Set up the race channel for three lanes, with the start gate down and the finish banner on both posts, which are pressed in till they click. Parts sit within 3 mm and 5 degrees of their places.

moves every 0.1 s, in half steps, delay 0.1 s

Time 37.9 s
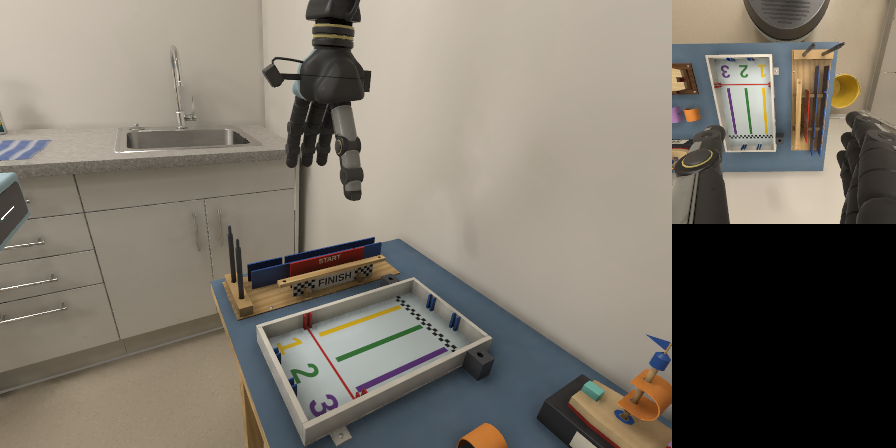C525 R501538381500600500457500590153t500408676i530590678m500590678r470590678e421405325

hold
R498502510498500500500t500503500i500497500m500497500r500497500
R494504527494498497500t500507500i500493500m500493500r500493500
R491508541492498497500t500510500i500490500m500490500r500490500
R488508547493498495500t500510499i500490499m500490499r500490499
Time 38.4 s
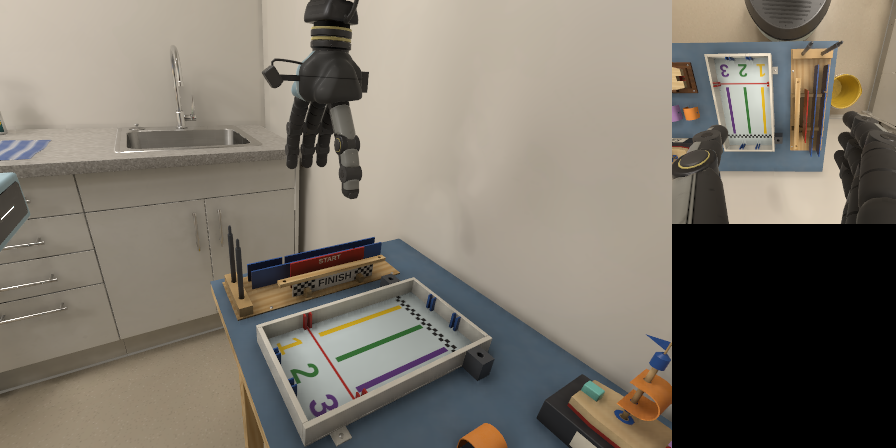C525 R500538384501600498457502590149t500413677i530584679m500584679r470584679e422405326

R491512545493498495500t500509499i500490499m500490499r500490499
R491514545490498496500t500507500i500490500m500490500r500490500
R491518545490498496500t500507500i500490500m500490500r500490500
R491518543493498495500t500507500i500489500m500489500r500489500
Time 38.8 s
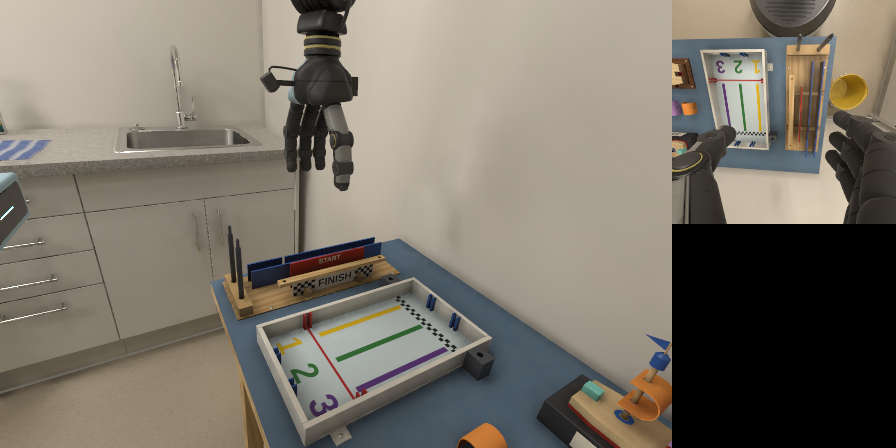C525 R498541393503600492456509589125t500423676i530571678m500571678r470571678e424407332

R489520541495498495500t500507500i500489500m500489500r500489500
R489524541492498497500t500508499i500489500m500489500r500489500
R492528539492498497500t500508499i500489500m500489500r500489500
R492530537492498497500t500509500i500489500m500489500r500489500
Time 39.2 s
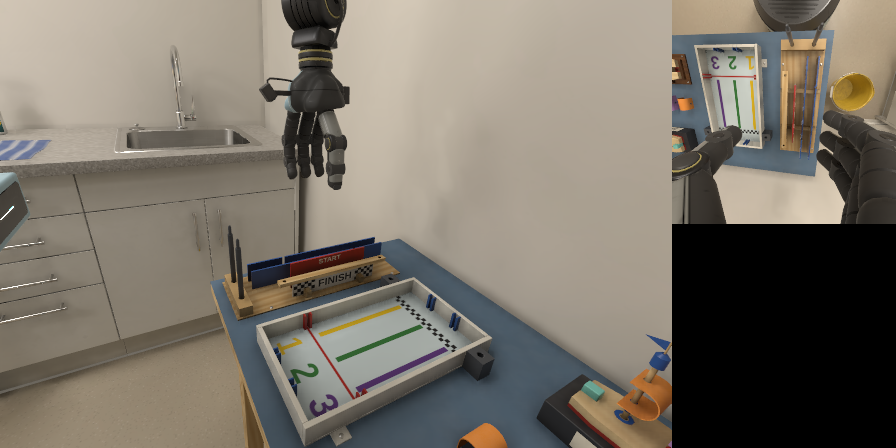C525 R496545402506599487455515588103t500432676i530558678m500558678r470558678e427410339

R493530533495498495500t500509500i500488500m500488500r500488500
R493534533495498495500t500510500i500488500m500488500r500488500
R493536529t500511500i500488500m500488500r500488500
R494538527496498497500t500510500i500488500m500488500r500488500
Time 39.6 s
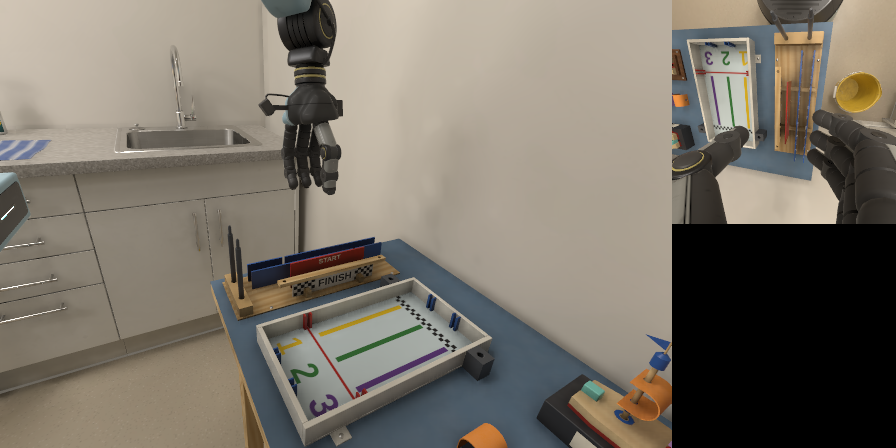C525 R495552409509598482454520587079t500442676i530544678m500544678r470544678e431414347

R494540523496498497500t500510500i500488500m500488500r500488500
R495542521496498497500t500510500i500488500m500488500r500488500
R495542519496498497500t500511500i500489500m500489500r500489500
R497542518t500512500i500489500m500489500r500489500
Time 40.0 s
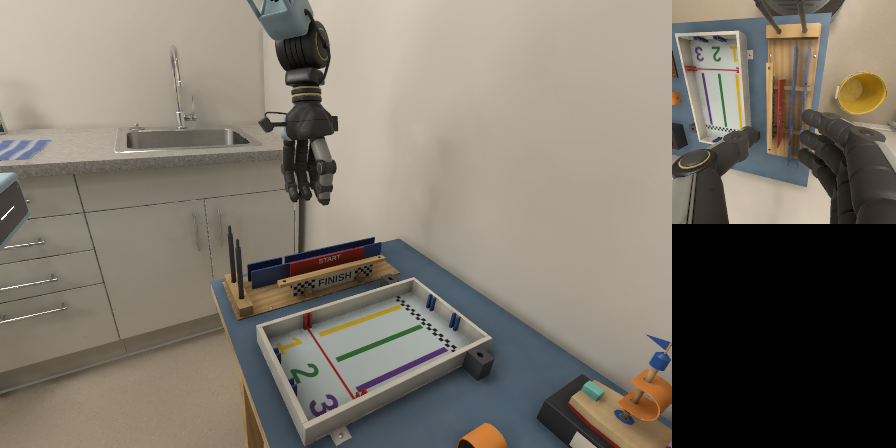C525 R494560413511597480454523586053t500453676i530530678m500530678r470530678e434418353

R497544516498498498500t500512500i500489500m500489500r500489500
R498546512498500498500t500512500i500494500m500494500r500494500
R496546510t500512500i500495500m500495500r500495500
R499544508498500500500t500512500i500496500m500496500r500496500
